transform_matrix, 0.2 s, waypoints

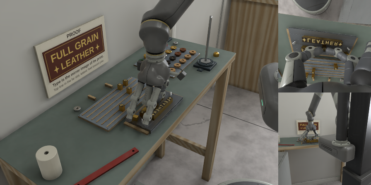R 498 67 41, 0 0 -100, 27 96 0, 7, tips 0 -17 158, 30 126 156, 0 13 160, -30 124 157. Base. Camera 333 833 631, 23 -79 -57, -97 -26 -3
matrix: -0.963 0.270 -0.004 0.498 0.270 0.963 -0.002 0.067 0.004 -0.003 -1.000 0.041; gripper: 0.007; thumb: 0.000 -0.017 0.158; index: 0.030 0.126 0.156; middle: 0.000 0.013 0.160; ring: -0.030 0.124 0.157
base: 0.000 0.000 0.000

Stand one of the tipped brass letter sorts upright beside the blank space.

matrix: -0.963 0.270 -0.004 0.498 0.270 0.963 -0.002 0.067 0.004 -0.003 -1.000 0.040; gripper: 0.000; thumb: 0.000 -0.015 0.157; index: 0.030 0.126 0.155; middle: 0.000 0.010 0.159; ring: -0.030 0.127 0.155
